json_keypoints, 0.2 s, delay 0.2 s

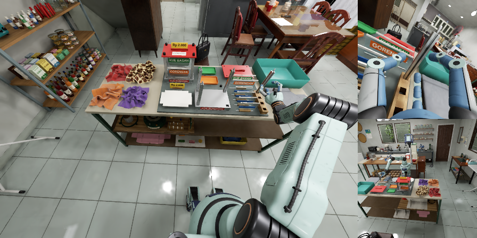R 695 -353 956, 100 0 0, 0 -100 1, 56, tips 0 -36 147, 31 18 147, -31 18 147. Base. Camera 43 213 1507, 55 3 -84, 5 -100 0
{"arm": {"points": [574.7, -353.5, 955.5, 694.5, -315.1, 955.5, 694.8, -390.9, 956.0], "thumb": [0.0, -36.0, 146.9], "index": [30.9, 18.1, 146.5], "middle": [-31.1, 18.0, 146.7]}, "base": [0.0, 0.0, 0.000]}

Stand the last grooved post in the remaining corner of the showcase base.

{"arm": {"points": [620.3, -372.8, 942.7, 740.5, -336.0, 942.8, 740.0, -411.5, 943.2], "thumb": [0.0, -36.3, 146.9], "index": [30.9, 18.1, 146.4], "middle": [-30.7, 17.5, 146.6]}, "base": [0.1, 0.1, 0.000]}
